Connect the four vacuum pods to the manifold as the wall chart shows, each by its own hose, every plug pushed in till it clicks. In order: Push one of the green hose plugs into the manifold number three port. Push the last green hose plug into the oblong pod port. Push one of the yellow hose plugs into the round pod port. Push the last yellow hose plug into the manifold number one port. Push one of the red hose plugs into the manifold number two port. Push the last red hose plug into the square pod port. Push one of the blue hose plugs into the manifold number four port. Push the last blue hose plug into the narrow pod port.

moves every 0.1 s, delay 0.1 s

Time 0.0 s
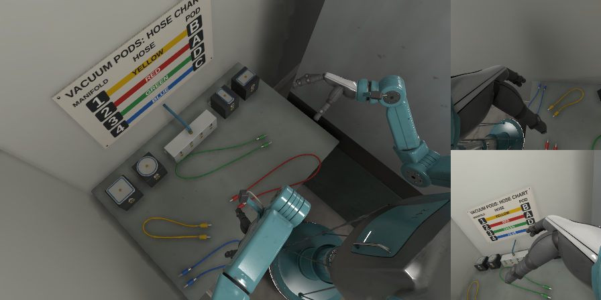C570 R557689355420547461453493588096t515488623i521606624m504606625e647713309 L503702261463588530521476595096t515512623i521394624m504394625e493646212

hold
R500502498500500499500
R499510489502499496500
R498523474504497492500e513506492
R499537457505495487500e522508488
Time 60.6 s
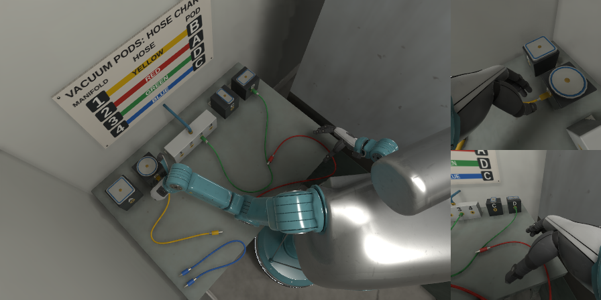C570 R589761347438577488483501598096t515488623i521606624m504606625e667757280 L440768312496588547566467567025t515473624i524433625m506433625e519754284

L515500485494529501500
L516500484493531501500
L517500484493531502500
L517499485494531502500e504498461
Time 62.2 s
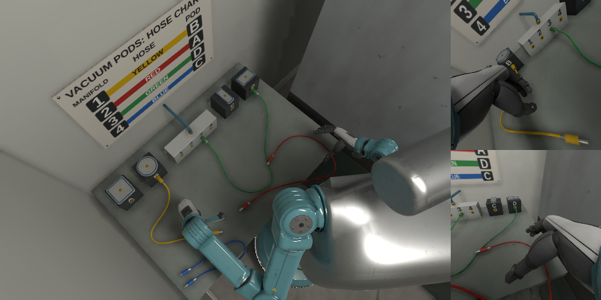C570 R589761347438577488483501598096t515488623i521606624m504606625e667757280 L470768284510599498560492420025t515473624i524433625m506433625e530735219

L520502482502529506500
L520504481503527505500
L521508481502520503500
L521512481501512502500e519479486
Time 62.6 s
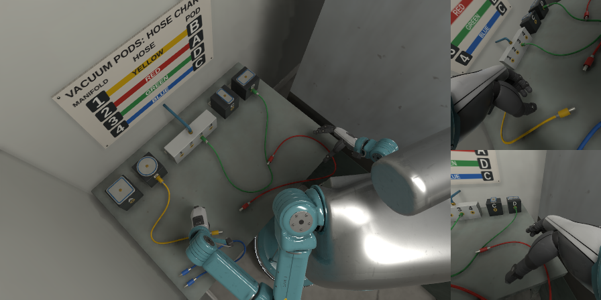C570 R589761347438577488483501598096t515488623i521606624m504606625e667757280 L478769276500600499522499402025t515473624i524433625m506433625e538727211

L517512485501506501500e514476485
L511509489e508480488
L506505494e503489494
hold
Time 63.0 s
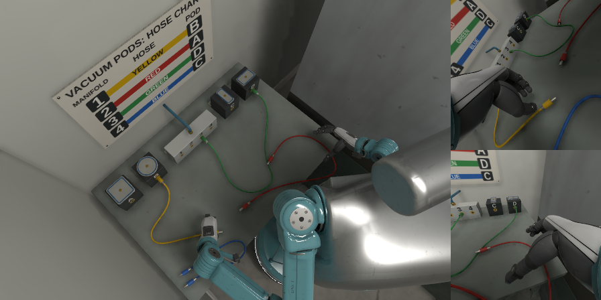C570 R589761347438577488483501598096t515488623i521606624m504606625e667757280 L485773270498600501511501401025t515473624i524433625m506433625e544719206

hold
hold
hold
L499510500500500498500e493498499
L499521499500499497500e490497498
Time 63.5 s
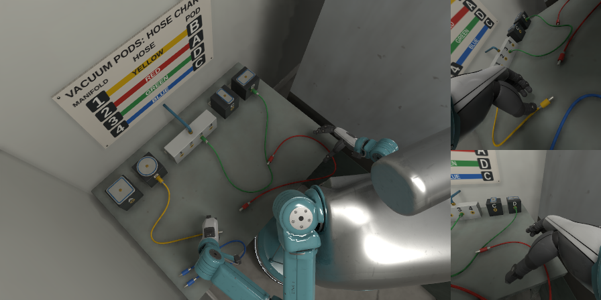C570 R589761347438577488483501598096t515488623i521606624m504606625e667757280 L485774269498600500511501401025t515473624i524433625m506433625e544717206

L499528499500499497500e493507504
L499530500500499497500e498516509
L500526500e499515509
L500519500e500510506
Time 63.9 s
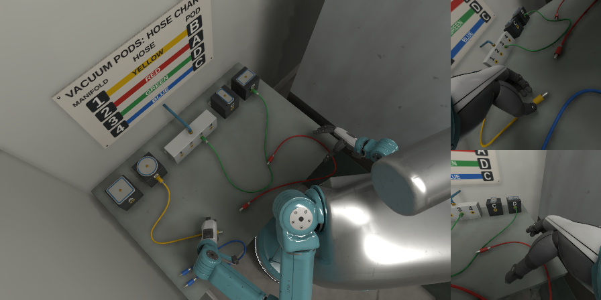C570 R589761347438577488483501598096t515488623i521606624m504606625e667757280 L485785269503600501512500401025t515473624i524433625m506433625e541720207

L500512500
L500507500
L500503500
hold
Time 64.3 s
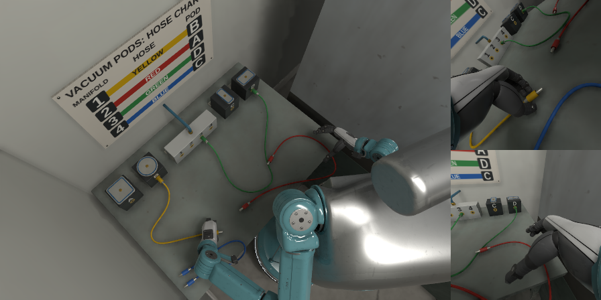C570 R589761347438577488483501598096t515488623i521606624m504606625e667757280 L485790269503600501512500401025t515473624i524433625m506433625e541723209

Lt500498500i500503500m500502500
Lt500496500i500505500m500504500
Li500505500
Lt500495500i500505500m500504500
Lt500495500i500506500m500504500
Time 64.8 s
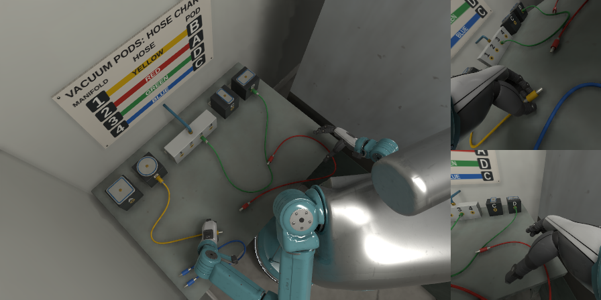C570 R589761347438577488483501598096t515488623i521606624m504606625e667757280 L485790269503600500512500401020t515472624i524437626m506437625e541723209

Lt500495500i500506500m500504501
Lt500494500i500506500m500504501
Lt500493499i500506499m500505500
Lt500496499i499501499m500506499
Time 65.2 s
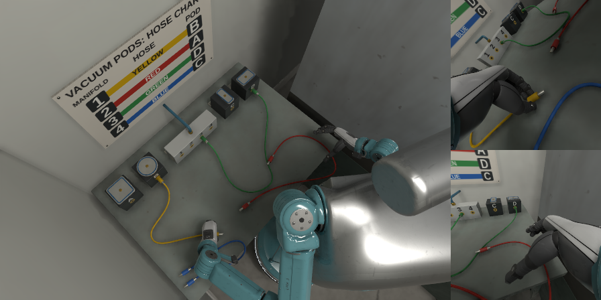C570 R589761347438577488483501598096t515488623i521606624m504606625e667757280 L485790269503600500512500401015t515471625i524442626m506441626e541723209

Lm500506500
L500502501t500497499i499500500m500503500
L500499501t500491498i499504499m500500499
L499493501500500498500t501486496i499507498m500501498
